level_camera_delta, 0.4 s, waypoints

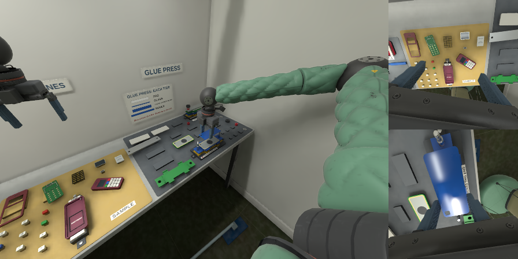R 69 432 560, 0 100 0, 64 0 -77, 55. L -511 229 368, 0 100 0, 92 0 38, 110. Base. Camera 551, 0 59 81, 100 0 0

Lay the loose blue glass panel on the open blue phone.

R500509500500500500497 L500500500500500500500 B500500500
